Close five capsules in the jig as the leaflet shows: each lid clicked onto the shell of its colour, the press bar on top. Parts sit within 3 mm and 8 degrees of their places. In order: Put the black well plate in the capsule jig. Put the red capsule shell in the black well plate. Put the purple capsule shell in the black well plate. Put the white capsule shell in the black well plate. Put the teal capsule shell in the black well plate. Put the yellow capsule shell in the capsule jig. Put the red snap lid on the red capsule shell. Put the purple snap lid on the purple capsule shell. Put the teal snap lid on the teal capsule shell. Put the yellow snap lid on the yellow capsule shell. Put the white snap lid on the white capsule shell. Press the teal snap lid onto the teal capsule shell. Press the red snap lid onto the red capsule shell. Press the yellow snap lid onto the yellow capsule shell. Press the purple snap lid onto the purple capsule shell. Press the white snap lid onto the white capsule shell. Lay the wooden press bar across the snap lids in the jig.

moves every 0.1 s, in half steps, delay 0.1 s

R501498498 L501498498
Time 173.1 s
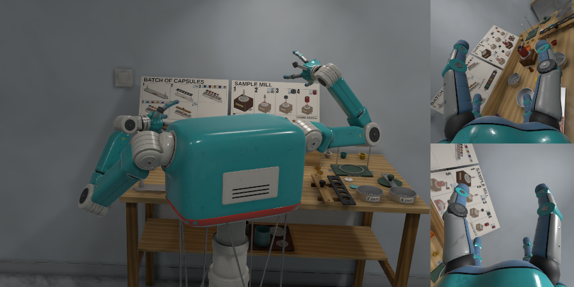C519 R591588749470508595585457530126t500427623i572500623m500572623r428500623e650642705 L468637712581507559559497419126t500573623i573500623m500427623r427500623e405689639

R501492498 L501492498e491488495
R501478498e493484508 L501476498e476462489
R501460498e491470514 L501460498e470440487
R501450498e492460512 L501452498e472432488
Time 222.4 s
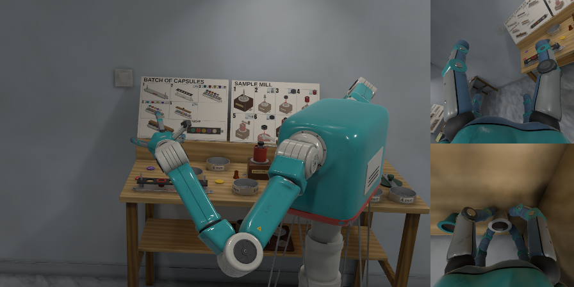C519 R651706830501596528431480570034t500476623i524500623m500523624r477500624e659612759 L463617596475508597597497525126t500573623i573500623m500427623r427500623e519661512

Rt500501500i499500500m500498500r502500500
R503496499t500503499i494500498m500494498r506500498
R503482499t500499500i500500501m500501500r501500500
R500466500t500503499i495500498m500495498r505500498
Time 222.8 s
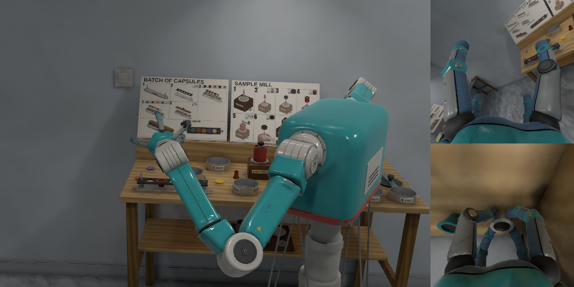C519 R651706830501596528431481570027t500479623i520500623m500519623r480500623e659612759 L463617596475508597597497525126t500573623i573500623m500427623r427500623e519661512

R498440499t500506497i491500496m500491496r509500496
R500412500t500506498m500492497r508500497
R501396498498500499500i493500497m500495498r506500497
R499388497496500499500t500503499i494500498r505500498
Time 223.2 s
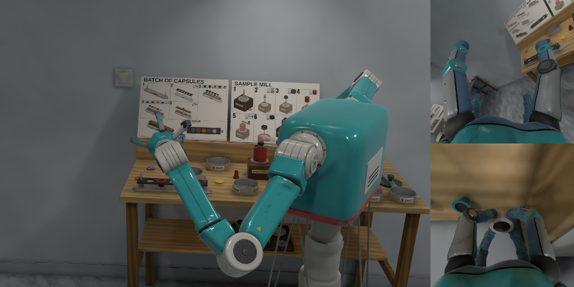C519 R651691830501596528431480570024t500480622i519500622m500517622r482500622e662603756 L463617596475508597597497525126t500573623i573500623m500427623r427500623e519661512

R497388497496498501500i495500498m500496499
R498388495m500497499r504500499
R495388490496500499500t500502499i496500498
R495388485496500499500i496500499m500497499r503500499
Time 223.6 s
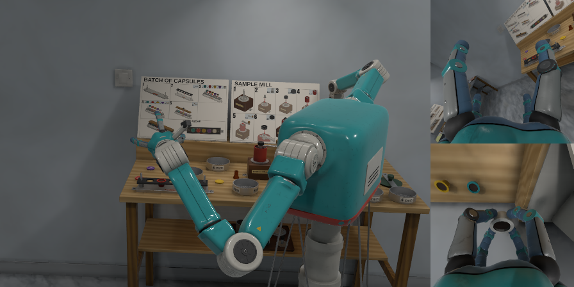C519 R650666828501597525431482570025t500479622i519500622m500518622r482500622e667592750 L463617596475508597597497525126t500573623i573500623m500427623r427500623e519661512

R489396477i497500499m500498499
R484406467497500501500
R478436454496500501500t500502500r503500499
R473474439
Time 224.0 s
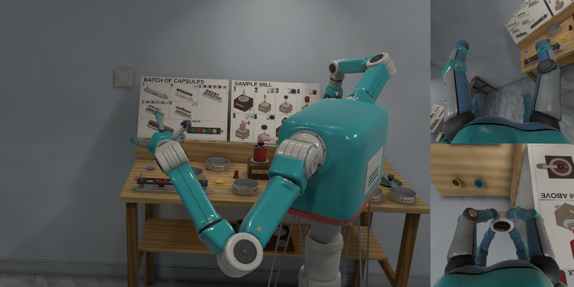C519 R647645822500597523431483571025t500479622i520500623m500518622r482500622e670584744 L463617596475508597597497525126t500573623i573500623m500427623r427500623e519661512

R465500426498500499500
R459510411496500499500m500498500e524480462
R454514403496500501500t500501499i498500499m500499500r501500499e523484466
R451516404496500501500i499500500m500500501r501500500
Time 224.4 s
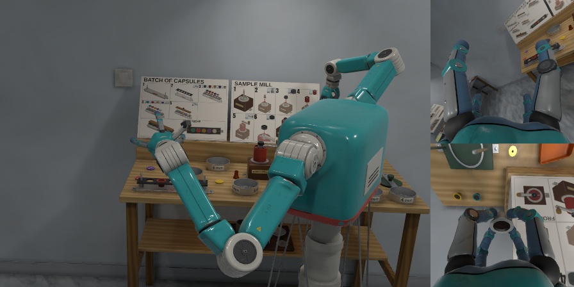C519 R638646804501598521431486571025t500479623i520500623m500518622r482500622e675577736 L463617596475508597597497525126t500573623i573500623m500427623r427500623e519661512

R446516407496500501500r500499500
R438518412496500501500t500501500i500499500
R429518418496500501500i498500499m500499499
R425518425494500500500i499500500
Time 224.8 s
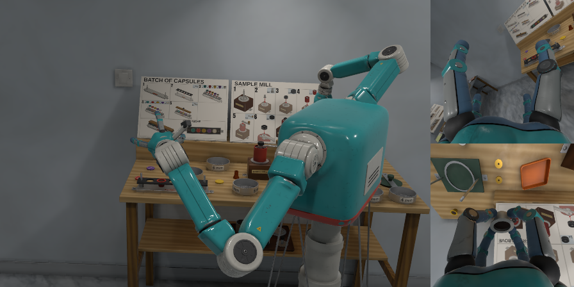C519 R625650785501598519431487571027t500479623i520500623m500519623r481500623e677574731 L463617596475508597597497525126t500573623i573500623m500427623r427500623e519661512

R421518430t500501500m500500499
R416518432496500501500t500500499
R414518438495500502500i500500499m500501500
R412518442t500499500r499500500
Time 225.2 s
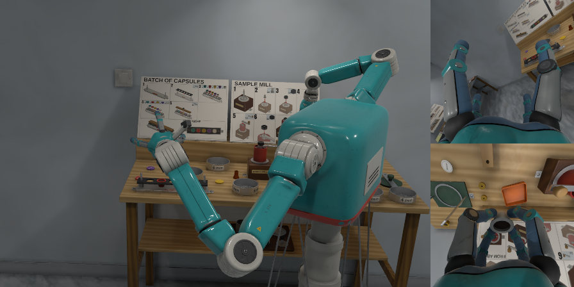C519 R606655769501599515431490572027t500479623i520500623m500519622r481500623e672578740 L463617596475508597597497525126t500573623i573500623m500427623r427500623e519661512

R409518445496500501500t500501500i497500499m500498500r502500499
R407518446496500501500t500505498i492500497m500493497r507500497
R405516450496500501500t500508497i488500495m500489495r512500495
R405516452i490500496m500491496r510500496
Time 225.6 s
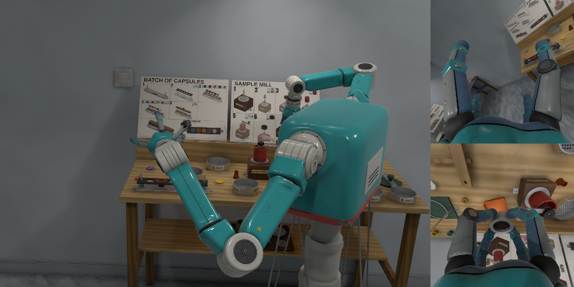C519 R585660757501599512431492572025t500479622i519500622m500517622r482500622e659595756 L463617596475508597597497525126t500573623i573500623m500427623r427500623e519661512

R404518453497500501500t500505498i492500497m500494498r507500497e391574538
R402518453496500501500t500504499i493500498m500495499r506500498e385560525
R401516455496500501500t500503499i494500498m500496499r505500498
R403518457i495500498m500497499r504500499
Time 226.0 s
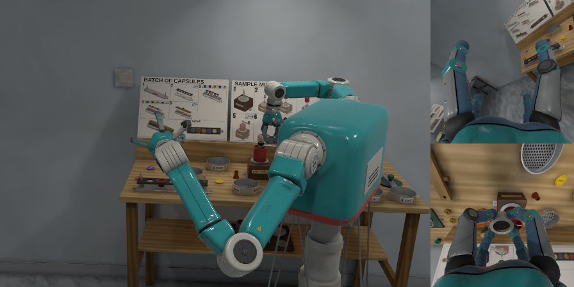C519 R563664747501600509431494572024t500480622i519500622m500517622r482500622e634612765 L463617596475508597597497525126t500573623i573500623m500427623r427500623e519661512

R402518459497500501500t500502499i496500498m500498499r502500499
R400516458495500502500t500501500i498500499m500500499r501500500
R401516457m500501500
R401518457497498501500t500501500i499500500r500499500
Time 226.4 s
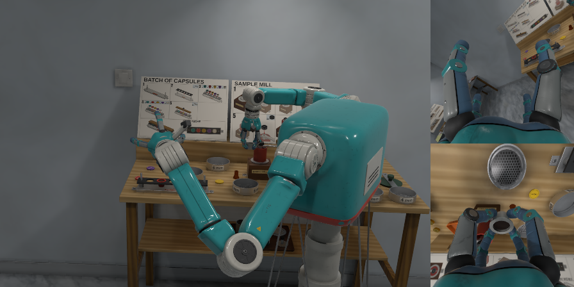C519 R541669738500600506431496573025t500479623i519500622m500518622r481500622e610622763 L463617596475508597597497525126t500573623i573500623m500427623r427500623e519661512

R401518457497498501500
R402518459497500501500t500500499i499500500
R402518459496500501500t500499500
R403518457i499500500m500501501r499500500
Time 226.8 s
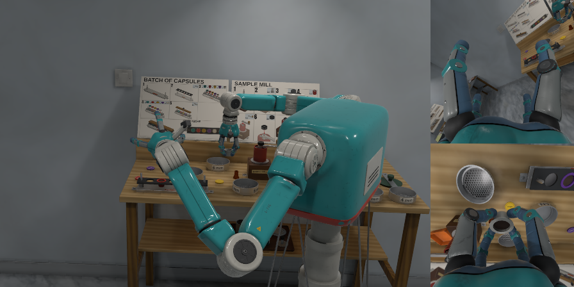C519 R519674729501600504431498572026t500479623i520500623m500518622r481500623e588626753 L463617596475508597597497525126t500573623i573500623m500427623r427500623e519661512

R403518457497500501500t500502500i498500499m500499500r502500500
R404522460497500501500t500504499i495500498m500496498r504500498
R417538464497500503500t500503499i496500498m500496498
R435558473i497500499m500498499r503500499
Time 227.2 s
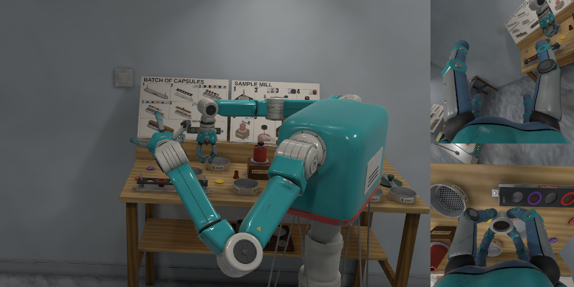C519 R497679720501600501431500572025t500479623i519500623m500518622r481500622e568628737 L463617596475508597597497525126t500573623i573500623m500427623r427500623e519661512

R459560483499500502500t500501500i498500500m500500501r501500500
R483548494499500502500i499500500
R496530499r501500500
hold
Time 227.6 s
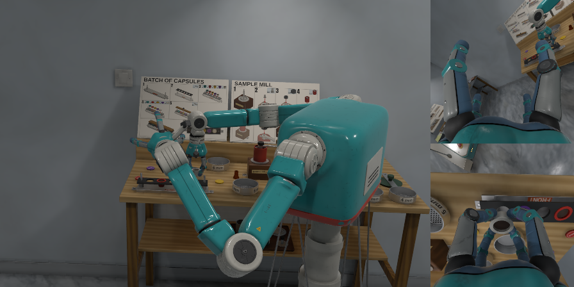C519 R489691717500600501431500572026t500479623i520500623m500518623r481500623e561632724 L463617596475508597597497525126t500573623i573500623m500427623r427500623e519661512

Rt500500499i499500500m500500499r501500500
Rr501500500
R502498501m500501500r500500499
Ri500500499r499500500
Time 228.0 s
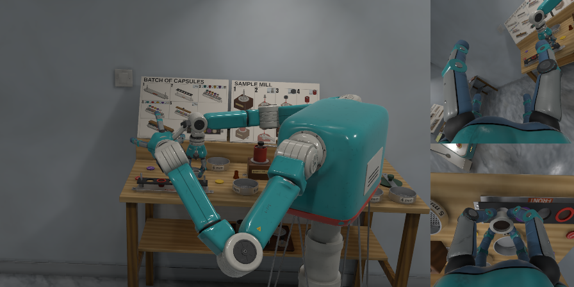C519 R489692717500600501431499572027t500478622i520500623m500518622r481500623e561633724 L463617596475508597597497525126t500573623i573500623m500427623r427500623e519661512

Rt500502500i498500499m500498500r502500499
R503498499t500504500i495500498m500495499r505500499
Rr505500498
Rt500503499m500497499r504500499
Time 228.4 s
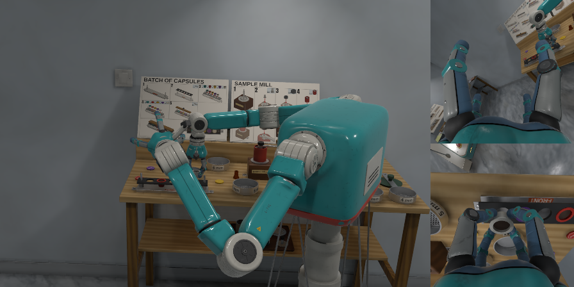C519 R489692717500600501431499572025t500479623i519500623m500517623r481500623e561633724 L463617596475508597597497525126t500573623i573500623m500427623r427500623e519661512

Ri496500499
Rt500502499i498500499m500499499r502500499
R502500501501500498500t500501500i499500500m500500499r501500500
R500512506510500497500
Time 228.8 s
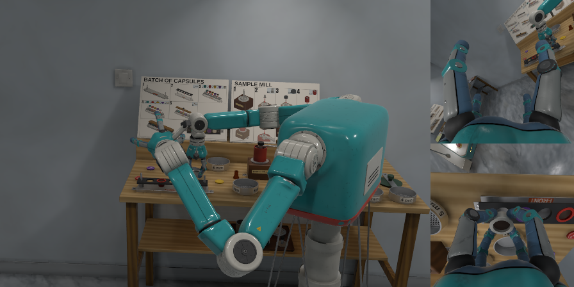C519 R489692717500600501431499572025t500479623i519500623m500518623r481500623e561633724 L463617596475508597597497525126t500573623i573500623m500427623r427500623e519661512

R497522509518500498500i499500500m500501500r500499500
R497524508513500500500t500500499
R499520502i500500499
R502510501t500501500i499500500
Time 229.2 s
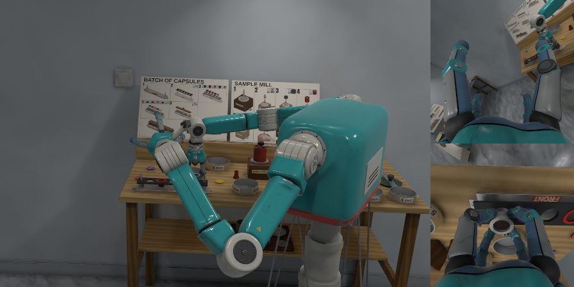C519 R489697719501600509431494572027t500479623i520500623m500519622r481500623e559634721 L463617596475508597597497525126t500573623i573500623m500427623r427500623e519661512

Rt500499501i501500500r499500500
Rt500498500i502500500m500502500r498500500
Rt500496500i504500500m500504500r496500500
Rt500495500i506500500m500505500r494500500
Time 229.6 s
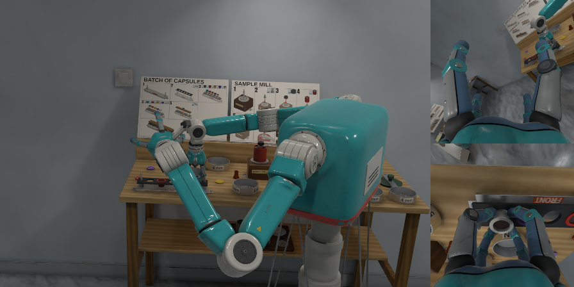C519 R489698719501600509431494572029t500477623i521500623m500519622r480500623e559635720 L463617596475508597597497525126t500573623i573500623m500427623r427500623e519661512

Rt500492500i509500500m500510500r490500500
Rt500494500m500509501
hold
hold
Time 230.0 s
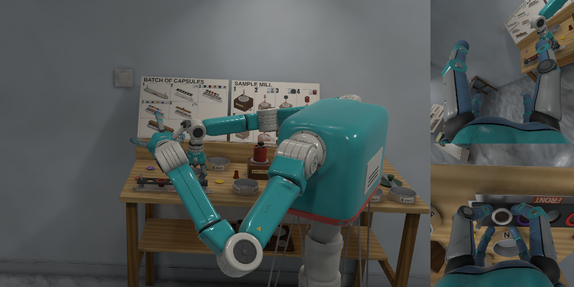C519 R489698719501600509431494572045t500470623i529500623m500528623r471500623e559635720 L463617596475508597597497525126t500573623i573500623m500427623r427500623e519661512

R501492498
R503476499
R504454501
R511426506
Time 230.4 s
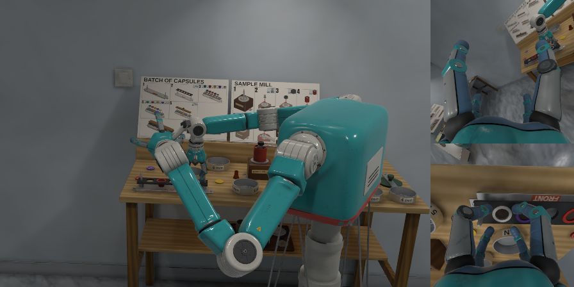C519 R489695719501600509431494572048t500469623i530500623m500530623r469500623e559634721 L463617596475508597597497525126t500573623i573500623m500427623r427500623e519661512

R520406509503502499500
R538402518
R558412529503502499500
R577430540503504499500e559474578
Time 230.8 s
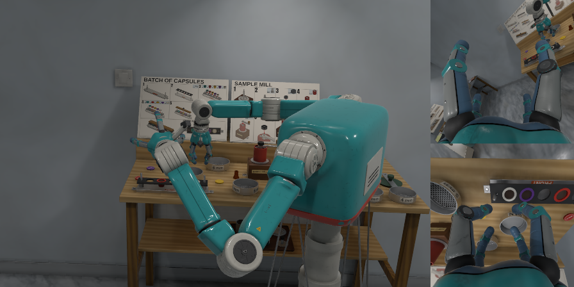C519 R495676722501599510432493573048t500469623i530500623m500530623r469500623e563627730 L463617596475507597597497525126t500573623i573500623m500427623r427500623e519661512

R588448544
R596466547501504498500
R597480549503504499500e584484568
R599486550e592472564
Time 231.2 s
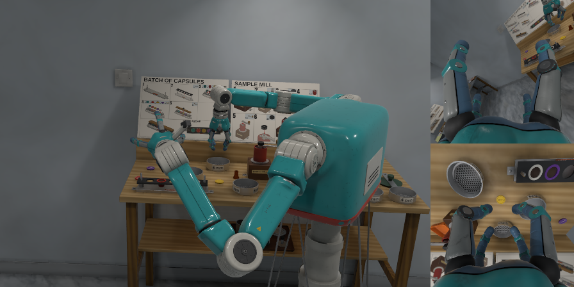C519 R515666732502599512434492575048t500469623i530500623m500530623r469500623e578623747 L463617596475507597597497525126t500573623i573500623m500427623r427500623e519661512

R600488548501502498500e593478554
R600488548503504499500
R599488550503504499500
R598488552503504499500
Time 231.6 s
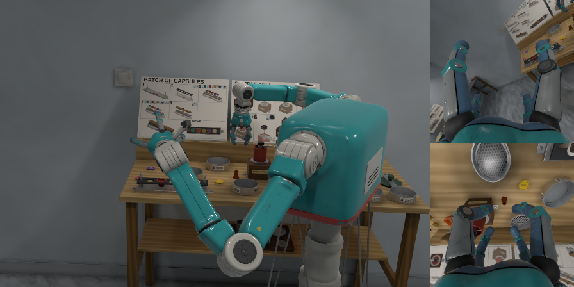C519 R537664743502599514435491576048t500469623i530500623m500530623r469500623e599618760 L463617596475507597597497525126t500573623i573500623m500427623r427500623e519661512

R598488552
R597488551503504499500
R597488551
R596488553503504499500
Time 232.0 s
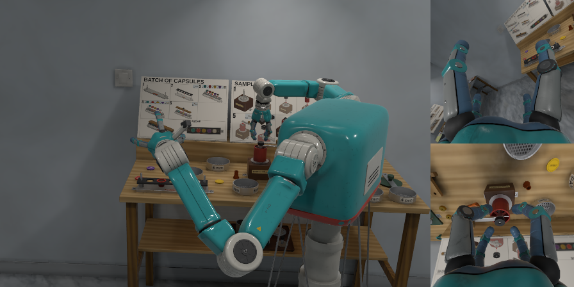C519 R559661754503599516437489577048t500469623i530500623m500530623r469500623e623613765 L463617596475508597597497525126t500573623i573500623m500427623r427500623e519661512

R595488555
R595488557503504499500
R595490557
R592488558503504499500
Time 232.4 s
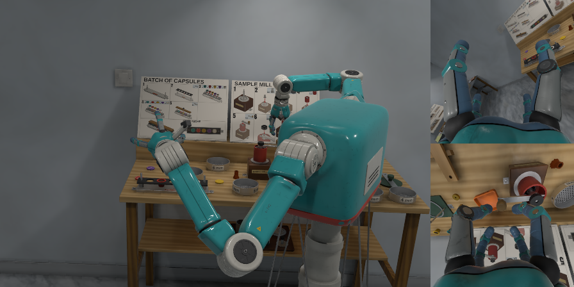C519 R580659767504598517440488579048t500469623i530500623m500530623r469500623e647604762 L463617596475508597597497525126t500573623i573500623m500427623r427500623e519661512

R592488558
R591490560502504501500
R591490562502504501500
R591488562503504499500
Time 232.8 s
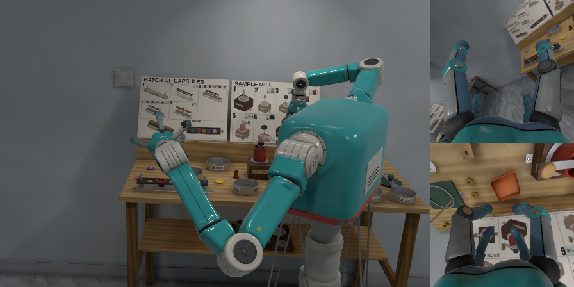C519 R601657780504598519442487580048t500469623i530500623m500530623r469500623e664589751 L463617596475507597597497525126t500573623i573500623m500427623r427500623e519661512

R588488563503504499500
R589490565503504499500
R589490565e520484473
R587488565503502499500
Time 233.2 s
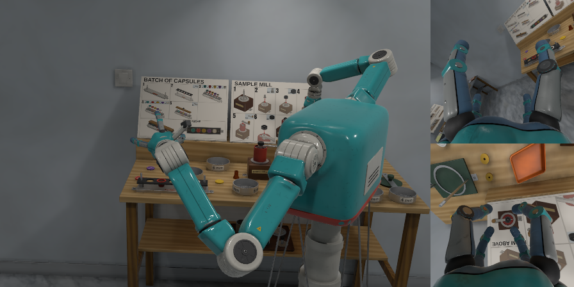C519 R621655794505598520444486582048t500469623i530500623m500530623r469500623e671580741 L463617596475508597597497525126t500573623i573500623m500427623r427500623e519661512

R585488566504504499500
R587490567
R589490567502504501500
R587494567502504501500
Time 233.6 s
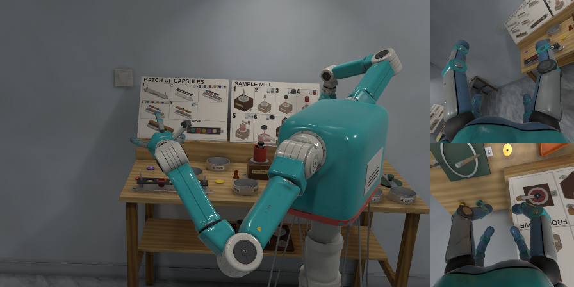C519 R641652808506597522446484582048t500469623i530500623m500530623r469500623e673578738 L463617596475508597597497525126t500573623i573500623m500427623r427500623e519661512

R585504566503504499500
R580526562
R574550556503502499500
R560574547504504499500
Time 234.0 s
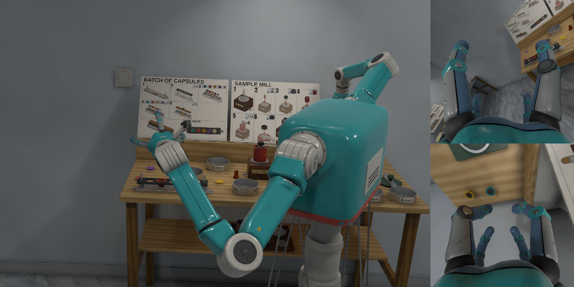C519 R659656822506597523448484584048t500469623i530500623m500530623r469500623e672583742 L463617596475508597597497525126t500573623i573500623m500427623r427500623e519661512

R548590534
R534600523503504499500
R523604514
R514602507502504501500
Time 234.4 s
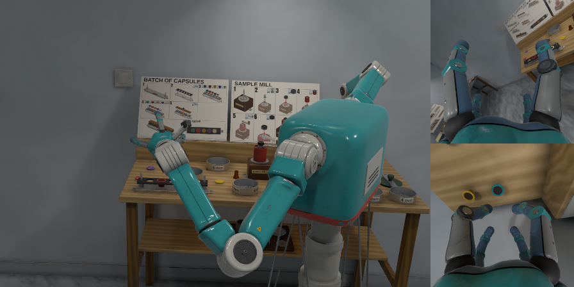C519 R669676830508597525450482585048t500469623i530500623m500530623r469500623e667593750 L463617596475508597597497525126t500573623i573500623m500427623r427500623e519661512

R509594503
R504570499503502499500
R503544499
R501518498
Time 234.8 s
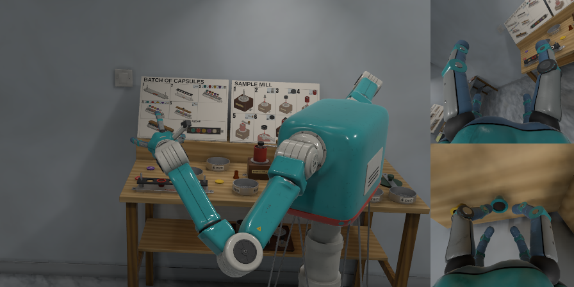C519 R671695831508596526451481585048t500469623i530500623m500530623r469500623e663605756 L463617596475508597597497525126t500573623i573500623m500427623r427500623e519661512

R500504500
hold
hold
R505506498501500503500
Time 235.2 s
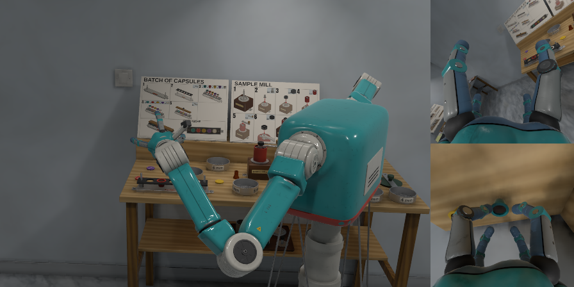C519 R671696831508596526451481585048t500469623i530500623m500530623r469500623e663607756 L463617596475508597597497525126t500573623i573500623m500427623r427500623e519661512

R510518497
R509528499
R504532499500502500500t500505500i496500500m500496500r504500500
R503526499i495500500m500495500r505500500
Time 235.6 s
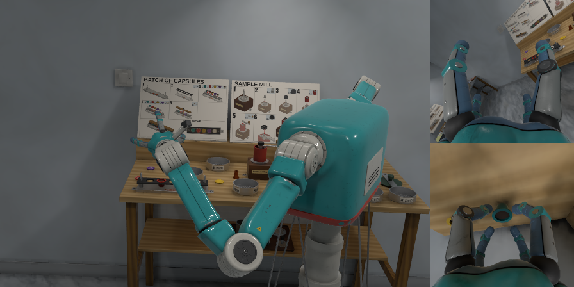C519 R672701831507596527451480585048t500469623i530500623m500530623r469500623e662609757 L463617596475508597597497525126t500573623i573500623m500427623r427500623e519661512

R501518498t500505500m500495500
R502508501t500505500i495500500m500495500r505500500
R500502500t500505500i495500500m500495500r505500500
R500500500r505500500
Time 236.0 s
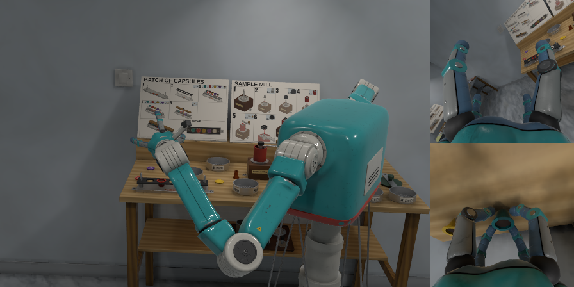C519 R672705831508596527452480585035t500476623i525500623m500525623r475500623e662613758 L463617596475508597597497525126t500573623i573500623m500427623r427500623e519661512

Rt500504498i495500498m500494498r505500498
Rt500501500i498500500m500499500r502500500
R500494500
R500478500m500499500
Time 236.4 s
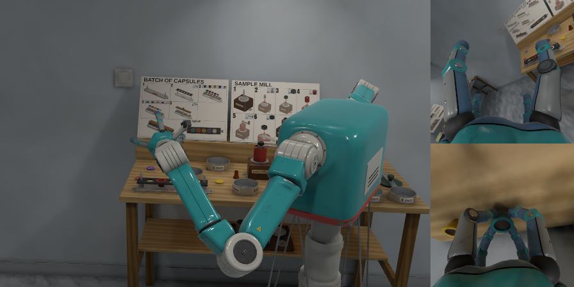C519 R672705831508596527452480585028t500479623i521500623m500521623r479500622e661613758 L463617596475508597597497525126t500573623i573500623m500427623r427500623e519661512

R500458500t500504499i494500498m500493498r506500498
R499432497499500502500t500507497i491500496m500490496r509500496
R496410494497502503500t500505498i494500498m500493498r506500498
R491398490495504502500t500503499i497500499m500496499r503500499
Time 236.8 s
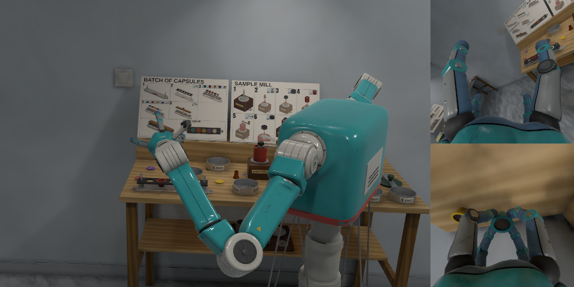C519 R672694830507596526452480586025t500481623i519500622m500519622r481500622e663607756 L463617596475508597597497525126t500573623i573500623m500427623r427500623e519661512

R484398484493504502500t500501500i498500500m500497499r502500500
R473402474493504502500i499500500m500498499r501500500
R463410461493504502500t500501500i499500500r501500500
R452426449493506502500t500501500m500499500r501500500e527452461
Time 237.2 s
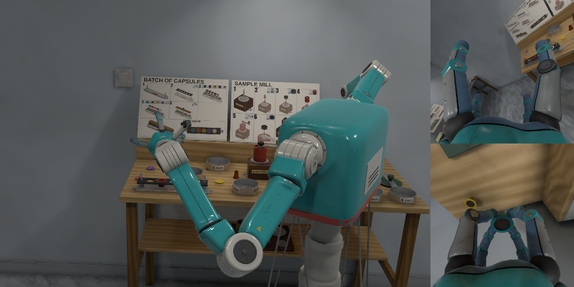C519 R667673825506597522456483588026t500480623i520500623m500519623r480500623e668592750 L463617596475508597597497525126t500573623i573500623m500427623r427500623e519661512

R442446437493506502500i500500499r500500499e525458460
R433470430494506504500m500499500
R430488427492506504500t500500499r500500499
R423496430492504504500i500500501r500500501
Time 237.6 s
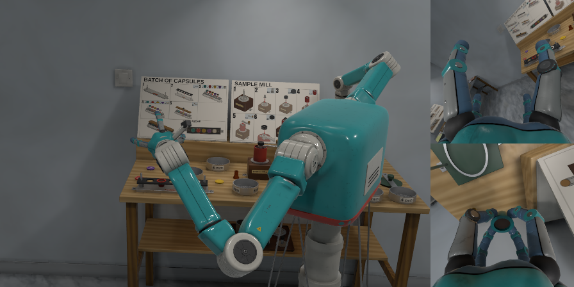C519 R653664811505598517460486591027t500480623i520500622m500520623r479500622e673582741 L463617596475508597597497525126t500573623i573500623m500427623r427500623e519661512

R419500435493504502500
R414502444493506502500m500499499
R408502453492506504500
R403502462492506504500i500500499r500500499
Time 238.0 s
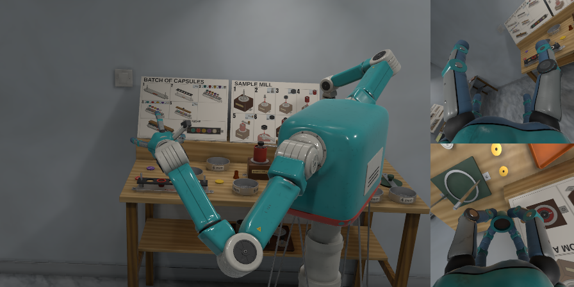C519 R634664798504599512464490593027t500479623i521500623m500520623r479500623e672580740 L463617596475508597597497525126t500573623i573500623m500427623r427500623e519661512

R401500469492506504500
R399500479492506504500
R398500488492506504500t500502500i499500500m500499500r501500500
R398500494495506502500t500504499i495500499m500496499r505500499
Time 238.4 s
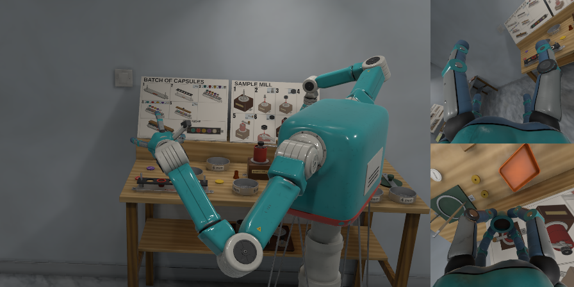C519 R612665792502600506469495595027t500479623i521500623m500520623r479500623e667587748 L463617596475508597597497525126t500573623i573500623m500427623r427500623e519661512

R398502496495504502500t500505499i494500498m500494498r506500498
R402506495495504502500t500503499i496500498m500495498r504500498
R413510495495504502500t500501499i498500499m500497499r502500499
R437514497t500501500i499500500r501500500
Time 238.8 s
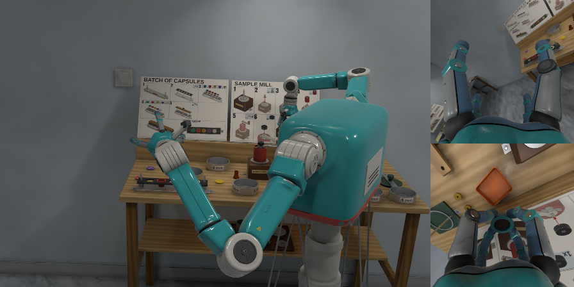C519 R589667791500600501472499596025t500480623i519500622m500519623r481500622e655601759 L463617596475508597597497525126t500573623i573500623m500427623r427500623e519661512

R463514497499502502500t500501500m500499500
R484508498i499500500r501500500
Rt500501500i500500499m500499500r501500500
Rr500500499
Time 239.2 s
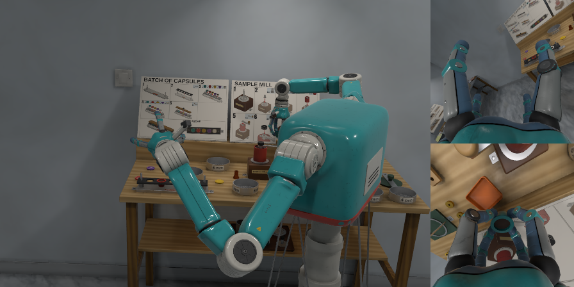C519 R582670791499600500474500596026t500480623i520500623m500520623r480500623e647607762 L463617596475508597597497525126t500573623i573500623m500427623r427500623e519661512

R503498499i501500500
Rt500500499m500499500r499500500 B500500501
B502500508
B506500521
